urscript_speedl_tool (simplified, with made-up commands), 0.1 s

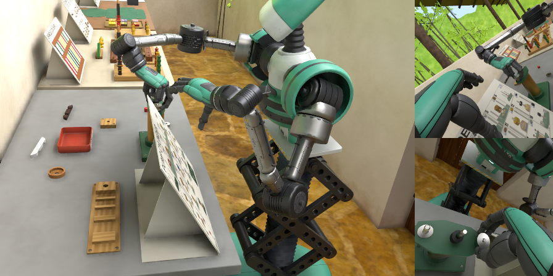R -132 525 1230, 1 100 -1, 99 -1 -12, 22, tips 13 29 123, 24 65 125, 5 67 124, -10 43 56, -22 42 51. L -16 419 978, -40 80 45, 54 60 -59, 96, tips 15 12 123, 21 -106 124, 4 -106 125, -13 -107 122, -28 -104 102. Base. Camera 1536, 3 46 89, 100 -7 0

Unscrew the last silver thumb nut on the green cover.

right: speedl(in_tool([-0.008, 0.000, -0.002, 0.00, 0.00, -1.96]), a=5)
right: rq_move(234)
right: set_thumb([-0.007, -0.045, 0.027])
right: set_index([0.008, 0.030, 0.012])
right: set_middle([0.005, 0.022, 0.011])
right: set_ring([0.000, 0.000, 0.000])
right: set_little([0.000, 0.000, 0.000])
left: speedl(in_tool([0.000, 0.000, 0.000, 0.00, 0.00, 0.00]), a=5)
left: rq_move(0)
left: set_thumb([0.000, 0.000, 0.000])
left: set_index([0.000, 0.000, 0.000])
left: set_middle([0.000, 0.000, 0.000])
left: set_ring([0.000, 0.000, 0.000])
left: set_little([0.000, 0.000, 0.000])
set_base([0.000, 0.000, 0.00])
